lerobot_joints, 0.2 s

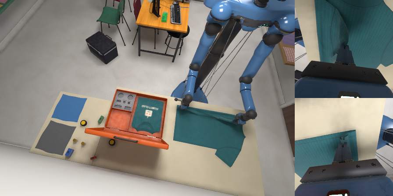R joints 5 9 79 0 -88 -95, 488 -253 56, -1 0 -100, -100 0 1, 4. L joints 4 19 74 0 -94 -94, 550 247 106, -1 0 -100, 100 0 -1, 3. Torso joints 815. Base. Camera 1086 -560 1377, -43 -3 -90, -18 98 5
{"right_j1.pos": 5.1, "right_j2.pos": 9.4, "right_j3.pos": 78.6, "right_j4.pos": -0.1, "right_j5.pos": -88.4, "right_j6.pos": -95.2, "right_grip.pos": 4, "left_j1.pos": 3.8, "left_j2.pos": 18.9, "left_j3.pos": 74.4, "left_j4.pos": 0.0, "left_j5.pos": -93.7, "left_j6.pos": -93.8, "left_grip.pos": 4, "t1.pos": 815.2, "forward.pos": 0.0, "left.pos": 0.0, "turn_left.pos": 0.0}

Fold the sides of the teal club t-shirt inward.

{"right_j1.pos": 5.1, "right_j2.pos": 10.6, "right_j3.pos": 76.1, "right_j4.pos": -0.1, "right_j5.pos": -86.9, "right_j6.pos": -95.1, "right_grip.pos": 0, "left_j1.pos": 3.7, "left_j2.pos": 22.3, "left_j3.pos": 66.8, "left_j4.pos": 0.0, "left_j5.pos": -89.1, "left_j6.pos": -93.6, "left_grip.pos": 1, "t1.pos": 815.2, "forward.pos": -0.1, "left.pos": 0.2, "turn_left.pos": 0.0}
